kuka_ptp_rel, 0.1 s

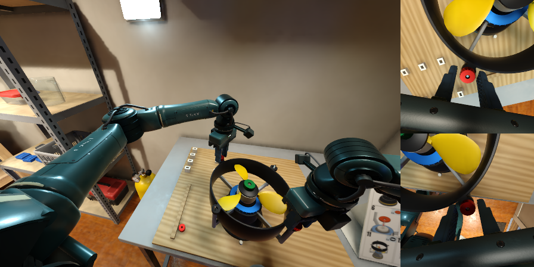R joints 91 45 -87 128 -87 92 53, 343 -134 225, 2 2 -100, 49 -87 -1, 33. L joints 88 25 -83 83 -91 95 -53, 512 94 223, -1 -2 -100, -93 36 0, 34. Torso joints 435. Base. Camera 113 32 584, 79 30 -54, 35 -94 0

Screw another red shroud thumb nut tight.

R: PTP_REL {A1 0.59, A2 0.23, A3 -0.51, A4 0.16, A5 0.19, A6 -0.49, A7 -11.75}
L: PTP_REL {A1 0.00, A2 -0.10, A3 0.11, A4 -0.10, A5 0.03, A6 0.16, A7 12.04}
